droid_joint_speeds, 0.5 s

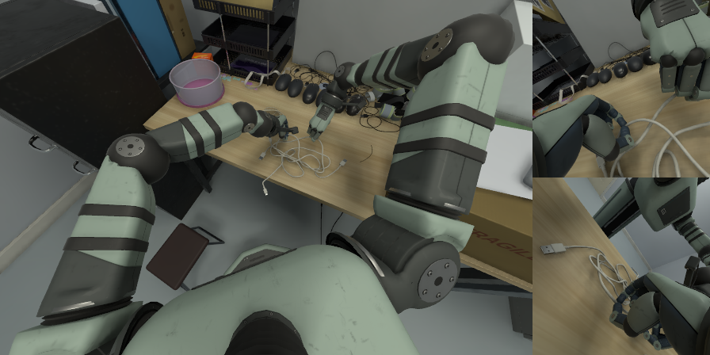R joints 131 32 -6 82 -25 -75 -130, 456 -324 796, 7 8 -99, -60 80 2, 0, tips 14 33 91, 16 45 92, 5 38 53, -9 36 47. L joints 95 -11 78 67 38 11 -30, 512 -244 780, -14 -39 -91, -90 44 -5, 0, tips 14 -31 91, 16 -43 92, 5 -37 54, -8 -34 49. Torso joints 567. Camera 116 -24 1282, 45 -16 -88, -33 -94 0

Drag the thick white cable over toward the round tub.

[0.17, 0.07, -0.21, 0.15, -0.02, 0.02, -0.04, 1.00, 0.000, 0.000, 0.000, 0.000, 0.000, 0.000, 0.000, 0.000, 0.000, 0.000, 0.000, 0.000, 0.18, 0.21, 0.04, 0.28, 0.23, 0.11, -0.02, 1.00, 0.000, 0.000, 0.000, 0.000, 0.000, 0.000, 0.000, 0.000, 0.000, 0.000, -0.002, -0.002, 0.001]
